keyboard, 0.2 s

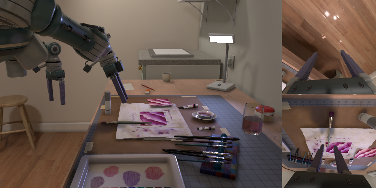R -61 278 924, 38 93 -2, 6 0 100, 32. L -376 346 1118, 0 100 0, -77 0 64, 80. Camera 1135, 0 27 96, 100 0 0

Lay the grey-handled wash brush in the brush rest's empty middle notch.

R> f17 L> f17
